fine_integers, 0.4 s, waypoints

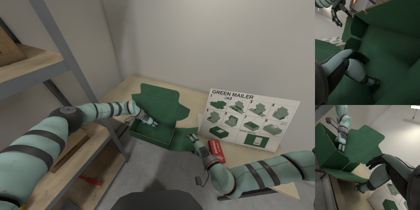R 365 -188 91, 62 16 -77, 74 20 64, 62, tips 13 1 104, 18 76 105, 3 75 106. L 540 20 16, 27 -14 -95, 42 91 -1, 60, tips 13 -3 105, 18 -76 105, 3 -76 105. Base. Head -3 39. Camera 129 -5 613, 71 -4 -71, -5 -100 0
36528,-18830,9125,15962,20745,7512,6160,1339,141,10408,1781,7578,10533,296,7543,10551,54035,1990,1572,6137,27679,-1183,5972,1336,-344,10477,1778,-7582,10525,348,-7569,10512,0,0,0,-489,6794

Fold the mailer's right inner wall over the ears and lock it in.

38819,-15473,14387,14475,22611,7737,5769,1206,505,10516,1776,7511,10574,301,7561,10552,53997,2086,593,6271,27642,-975,5947,1237,-446,10477,2228,-7730,10558,293,-7570,10513,-1,-6,-2,-485,6793
